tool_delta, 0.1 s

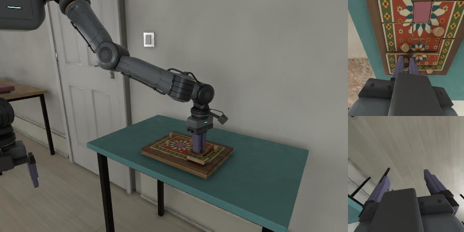R -426 368 488, 0 100 0, -77 0 -64, 94. L 94 370 738, 0 100 0, 74 0 68, 16. Base. Camera 434, 0 32 95, 100 0 0

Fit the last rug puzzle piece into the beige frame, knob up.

R500500500 L500500505500500500484
